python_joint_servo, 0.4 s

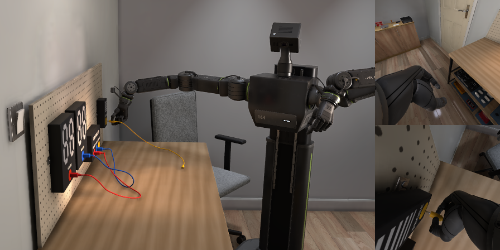R joints 83 101 -92 60 111 -59 119, 353 -756 142, 88 9 -46, -42 -28 -86, 2, tips 15 28 90, 16 46 91, 5 38 53, -8 35 47, -18 35 43. L joints -2 113 17 133 99 -54 91, 419 232 281, 1 -55 -84, -87 -41 26, 13, tips 12 -21 104, 13 -57 105, 6 -36 62, -8 -34 55, -18 -32 50. Torso joints 677. Base. Camera 1900 645 654, -82 -51 -24, -53 85 3
right.servo_j([1.441, 1.768, -1.606, 1.046, 1.942, -1.032, 2.069])
right.gripper.move(0.002)
right.move_thumb(0.015, 0.028, 0.090)
right.move_index(0.016, 0.046, 0.091)
right.move_middle(0.005, 0.038, 0.053)
right.move_ring(-0.008, 0.035, 0.047)
right.move_little(-0.018, 0.035, 0.043)
left.servo_j([-0.042, 1.976, 0.299, 2.319, 1.725, -0.941, 1.589])
left.gripper.move(0.013)
left.move_thumb(0.012, -0.021, 0.104)
left.move_index(0.013, -0.057, 0.105)
left.move_middle(0.006, -0.036, 0.062)
left.move_ring(-0.008, -0.034, 0.055)
left.move_little(-0.018, -0.032, 0.050)
torso.move(0.677)
base.move(0.000, 0.000, 0.000)

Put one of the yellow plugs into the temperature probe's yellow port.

right.servo_j([1.442, 1.752, -1.608, 1.018, 1.950, -1.036, 2.056])
right.gripper.move(0.000)
right.move_thumb(0.017, 0.040, 0.084)
right.move_index(0.019, 0.035, 0.084)
left.move_thumb(0.012, -0.022, 0.105)
left.move_index(0.012, -0.057, 0.105)
left.move_ring(-0.008, -0.035, 0.055)
left.move_little(-0.018, -0.032, 0.049)
